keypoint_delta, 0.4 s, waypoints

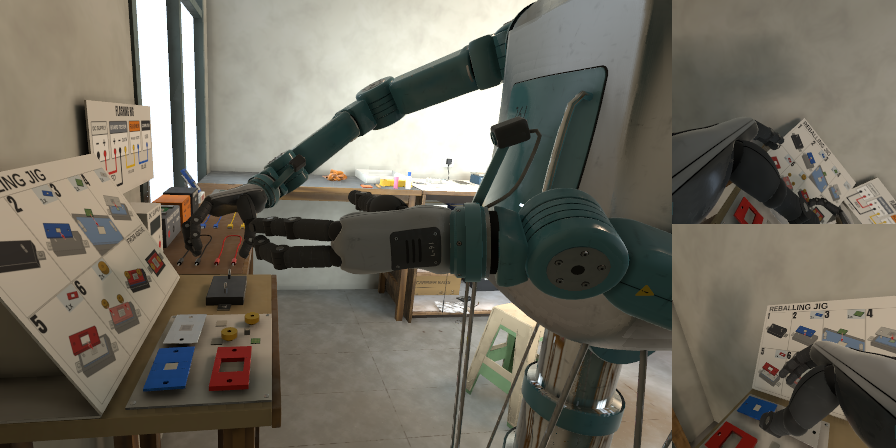R -168 200 596, 9 65 -75, -95 -16 -25, 55, tips 15 12 124, 21 82 126, 4 82 125. L -17 90 388, -62 1 78, 77 -21 61, 96, tips 15 12 123, 21 -106 124, 4 -106 125. Camera 347, 1 25 97, 100 -6 0

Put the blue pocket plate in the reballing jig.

R478518379498559605498580599t500500500i500499500m500500500 L500500499500500501500500501
